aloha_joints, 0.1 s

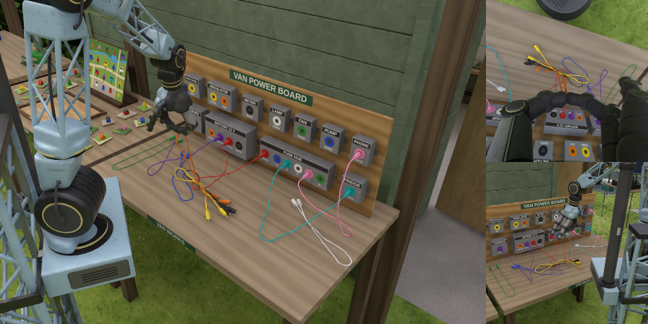R joints 19 5 65 129 -3 41 -82, 393 343 309, 7 14 -99, -65 76 6, 0, tips 0 -11 158, 30 101 174, 0 7 161, -30 95 176. Torso joints 535. Base. Camera 178 -888 985, 29 79 -54, 94 -34 1
[0.329, 0.086, 1.141, 2.250, -0.053, 0.709, -1.434, 0.00, 0.000, -0.011, 0.158, 0.030, 0.101, 0.174, 0.000, 0.007, 0.161, -0.030, 0.095, 0.176, 0.535, 0.000, 0.000, 0.000]

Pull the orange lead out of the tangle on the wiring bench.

[0.320, 0.146, 1.097, 2.162, -0.101, 0.771, -1.439, 0.00, 0.000, 0.011, 0.141, 0.030, 0.098, 0.175, 0.000, -0.028, 0.130, -0.030, 0.095, 0.176, 0.534, 0.000, 0.000, 0.000]
